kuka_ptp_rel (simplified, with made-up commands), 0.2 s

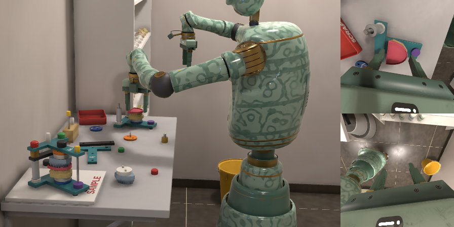R joints 98 73 -76 116 142 -127 60, 413 -355 1047, 0 1 -100, 48 -88 -1, 60. L joints 78 20 -69 85 114 -126 8, 528 93 926, 0 0 -100, -100 9 0, 67. Torso joints 307. Base. Camera -66 2020 1486, 22 -94 -28, -97 -24 3

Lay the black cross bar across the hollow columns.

R: PTP_REL {A1 0.03, A2 -0.04, A3 -0.02, A4 0.03, A5 0.02, A6 -0.02, A7 0.08}
L: PTP_REL {A1 2.95, A2 1.30, A3 -0.14, A4 0.76, A5 4.36, A6 -2.09, A7 -0.32}
L: GRIP(63.6)
